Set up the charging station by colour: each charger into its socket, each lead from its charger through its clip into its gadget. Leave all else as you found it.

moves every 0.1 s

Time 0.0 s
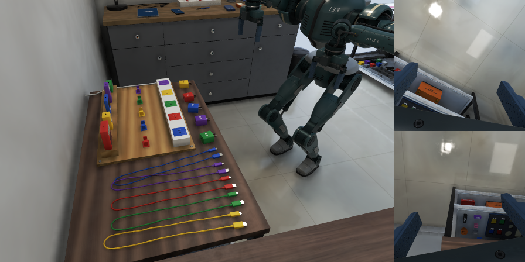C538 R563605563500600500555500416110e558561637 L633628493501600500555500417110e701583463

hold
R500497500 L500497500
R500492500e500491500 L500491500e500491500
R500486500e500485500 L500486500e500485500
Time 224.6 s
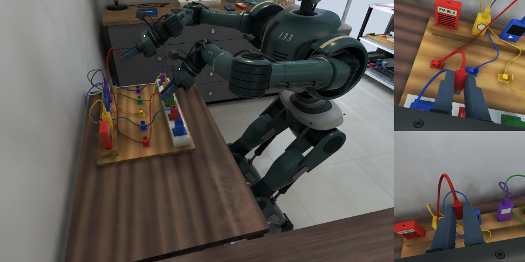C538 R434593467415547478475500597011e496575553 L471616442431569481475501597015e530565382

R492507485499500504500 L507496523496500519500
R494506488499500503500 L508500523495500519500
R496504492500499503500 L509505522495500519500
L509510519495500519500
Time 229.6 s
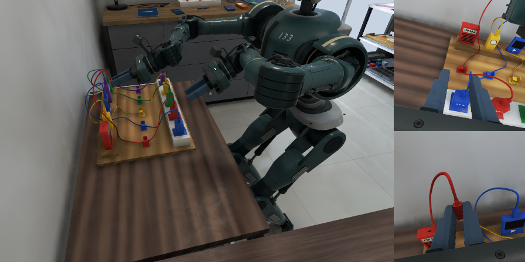C538 R431602442410536476474500597011e492582529 L494605427417552478474500597028e542562366

R499518453499500504500 L512494451503499489500
R497521454499500504500 L512494451502500488500
R493526459499500504500 L512494451503500488500
R489531467499500503500 L512494451503500488500
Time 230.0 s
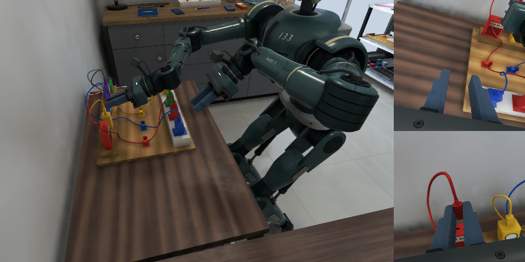C538 R429613421408530476475500597011e494588510 L500603404428567481474500597028e567562348

R487530480499499503500 L512494451503499488500
R488525491499499504500 L512493451502499488500
R492515498 L512494451502500488500
R497506500 L512494452503500488500
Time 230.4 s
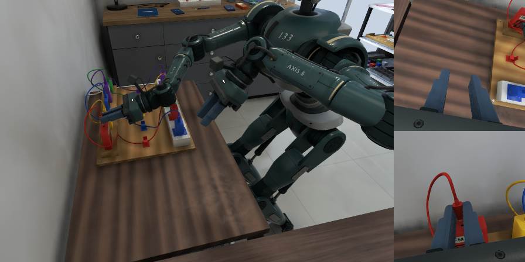C538 R425621417407526475474500597011e498594502 L505600384441579484474500597028e588566341

L510495460503500488500
L508496470502500489500
L504498484501500493500
hold
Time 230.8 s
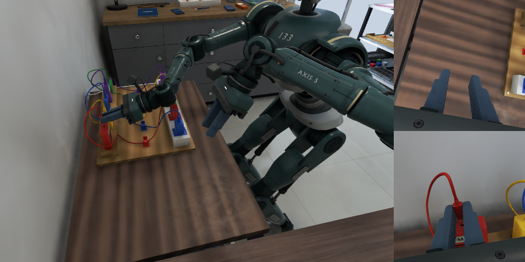C538 R425621417407527475474500597011e498594502 L508599374452587488474499597028e595569340

hold
hold
R500503500
R500506500499500500500
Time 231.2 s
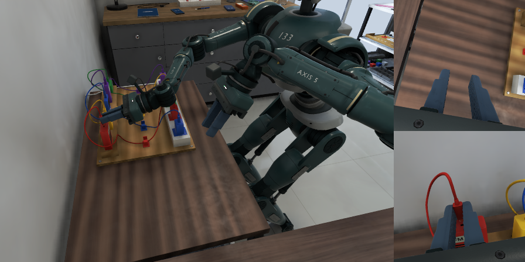C538 R425622417407527475474500597011e498594502 L508599374452587487474500597028e595568340

R501508500
R501507500
R500506500
R500505500500500499500
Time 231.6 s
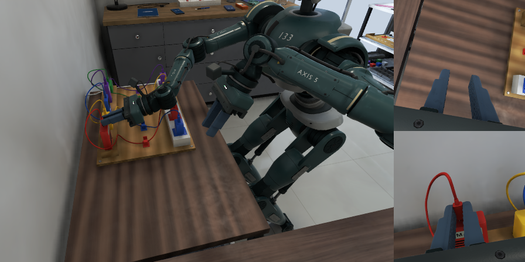C538 R425624417407526475474501597011e498596502 L508598374452587487474500597028e595568340

R500505500
hold
hold
R500507499501500498500
R501511499
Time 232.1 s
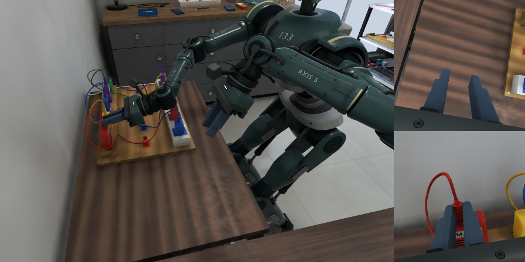C538 R425624417407526475474501597011e498596501 L508598374452587487474500597028e595568340

R500513500501500497500
R499515502501500496500 L499501499
R499518501501500495500
R500517500501500495500
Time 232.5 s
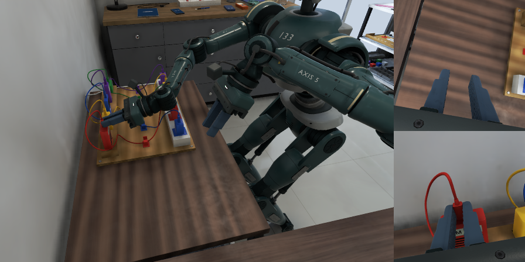C538 R425625417407527475474500597011e499597501 L509598374451586487474500597028e595569340

R499518500
hold
hold
R500510500500500497500e500498502 L498501499500500499540
R500503500500500500516 L498501499500500499540
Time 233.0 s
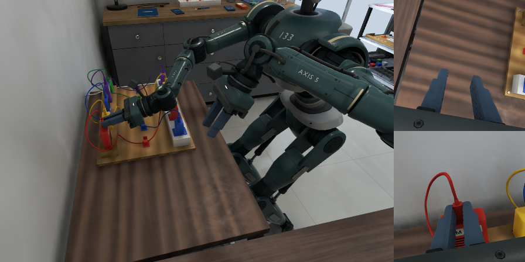C538 R425625417407527475474500597011e499596501 L509598374452587487474500597032e595568340

R499501500 L498501500500500500540
R499497500499500500500 L500500500500500500536
hold
R503500501500500500497
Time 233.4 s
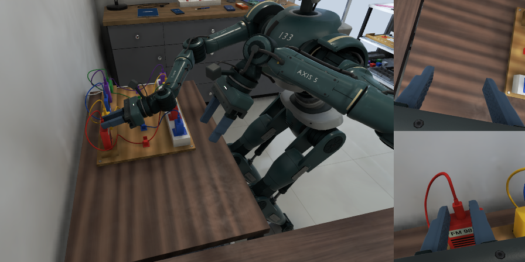C538 R425625417407526475474501597027e498596501 L508599374452587487474500597073e595568340

R516499504
R531495508500500499500 L500500500
R539484510501500495500
R540472510502500491500
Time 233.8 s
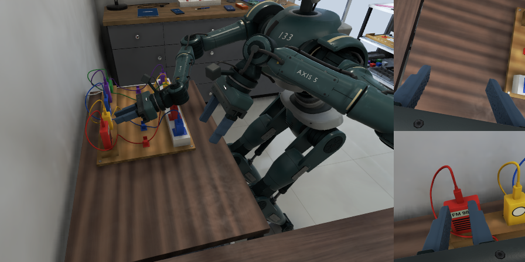C538 R438621420408530475474501597024e496595507 L508599374452587487474500597077e595568340

R538462510504500486500
R536460511504500483540
R539463514505500481540e495472509
R543471518505500481540e496474510
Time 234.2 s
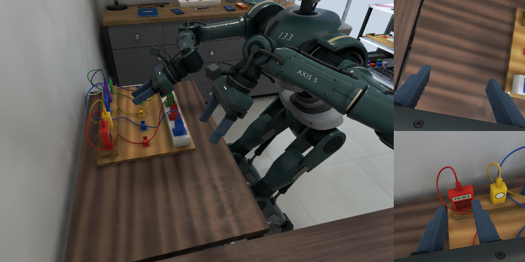C538 R454606426418553478474501597039e493585513 L508599374452587487474500597077e595568340

R547476521505500481540e497479509
R548481522505500481534e499487507 Le501498500
R548482523505500480500e499488504 Le501497500
R547483522505500480500e500477505
